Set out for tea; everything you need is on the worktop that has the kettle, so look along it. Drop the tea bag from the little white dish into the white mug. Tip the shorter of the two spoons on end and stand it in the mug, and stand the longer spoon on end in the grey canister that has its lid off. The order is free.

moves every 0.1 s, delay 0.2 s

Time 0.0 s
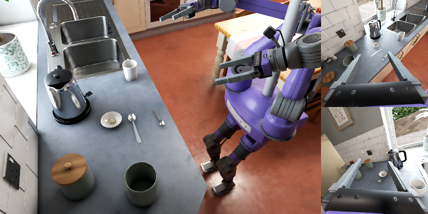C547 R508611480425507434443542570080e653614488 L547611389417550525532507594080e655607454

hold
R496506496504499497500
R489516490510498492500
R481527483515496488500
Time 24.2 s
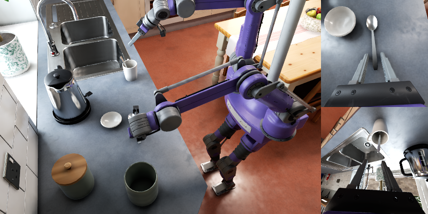C547 R464654506439576520469500405042e606602505 L475709401485587546595500531036e581633404

hold
hold
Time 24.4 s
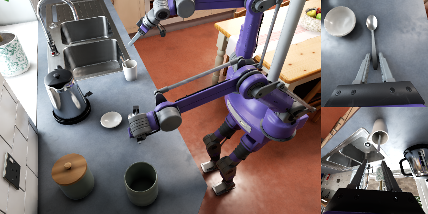C547 R464654506439576520469500405042e606602505 L475709401485587546595500531013e581633404

hold
hold
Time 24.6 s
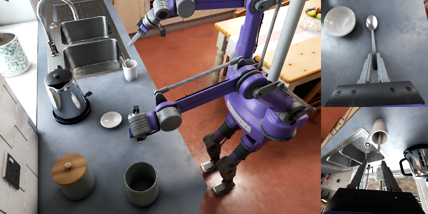C547 R464654506439576520469500405042e606602505 L475709401485587546595500531012e581633404

L499493500
L499483498499501501500
L500470490495502505500
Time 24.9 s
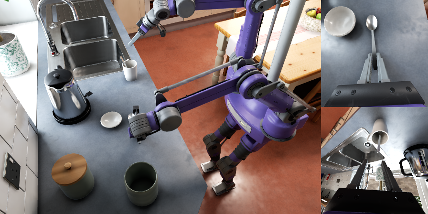C547 R464654506439576520469500405042e606602505 L475708401485587546595500531012e581633404

L500461481491504509500
L501459471485507512500
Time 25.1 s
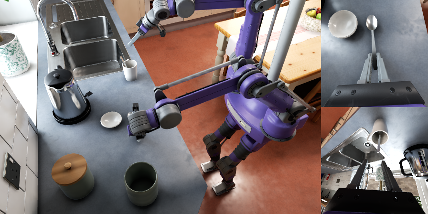C547 R464654506439577520469500405042e606602505 L475701399483588544595504530012e583631405

L501462464481509515500
L501464461479510514500
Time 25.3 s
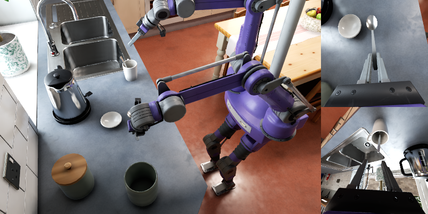C547 R464654506439576520469500405042e606602505 L475692393477591535596515524012e587626406

L502464460478511512500
L501464460477511509500
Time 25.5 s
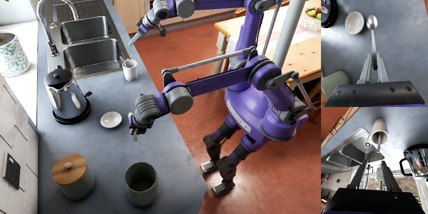C547 R464654506439576520469500405042e606602505 L475684384469592522595529513012e592622406

L501463460477510507500
L501463460477511505500
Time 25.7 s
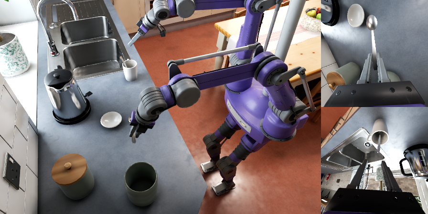C547 R464654506439576520469500405042e606602505 L476676375464593509593536499012e595620407

L502464460477511504500
L502463461477511503500
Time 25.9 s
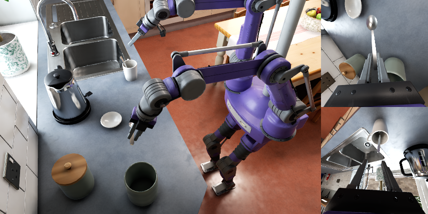C547 R464654506439576520469500405042e606602505 L476668366461592496591538484012e596619407

L502462462477511501500
L502463461477510500500
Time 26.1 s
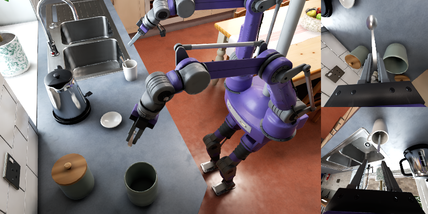C547 R464654506439576520469500405042e606602505 L476660358458589484588536470012e597618407

L502465460476510499500
L502471458475511497500
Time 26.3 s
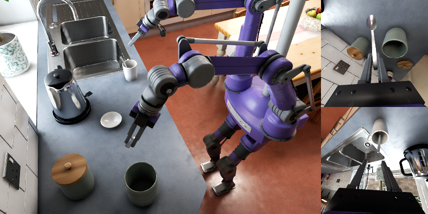C547 R464654506439576520469500405042e606602505 L477651349456585472585530457012e596619406

L503479459476510496500
L503489466479508497500
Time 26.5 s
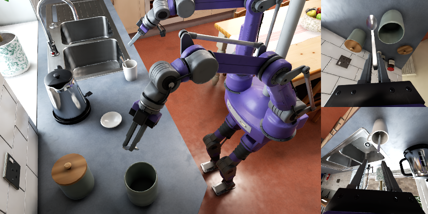C547 R464654506439576520469500405042e606602505 L477644340455580460582518445012e596620405

L502496475484507497500
L501500487491504498500
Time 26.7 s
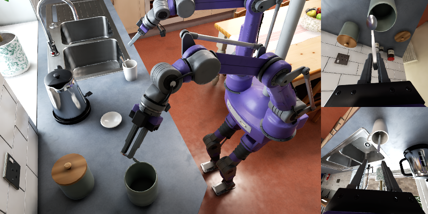C547 R464654506439576520469500405042e606602505 L478642333455575452579509439012e596620404

L501501496
hold
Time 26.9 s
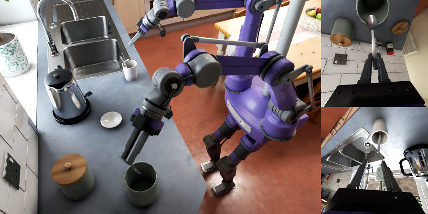C547 R464654506439576520469500405042e606602505 L478642329454571447576500435012e598618405

L500500500
L500502500
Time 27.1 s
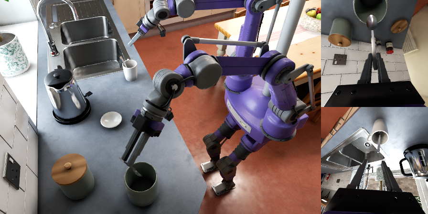C547 R464654506439576520469500405042e606602505 L479642328454570446576500435012e598618405

L500511500
L500522500
L499532500
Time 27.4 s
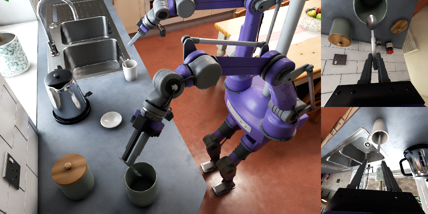C547 R464654506439576520469500405042e606602505 L479643328454571446576500435012e599617405

L499540500
L500544500
